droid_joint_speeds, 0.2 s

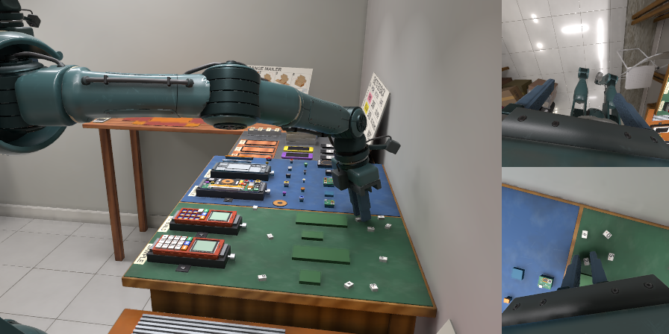R joints 93 67 -116 53 -83 59 31, 498 -643 20, 18 -18 -97, -69 -72 1, 19. L joints 122 49 -90 124 -58 98 -102, 313 162 269, 0 0 -100, 0 -100 0, 110. Torso joints 370. Base. Camera -349 -828 428, 83 44 -34, 47 -88 0

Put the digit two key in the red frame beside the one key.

[-0.02, -0.01, 0.00, -0.02, 0.01, -0.02, 0.00, 0.83, 0.00, 0.00, 0.00, 0.00, 0.00, 0.00, 0.00, 0.00, 0.000, 0.000, 0.000, 0.00]
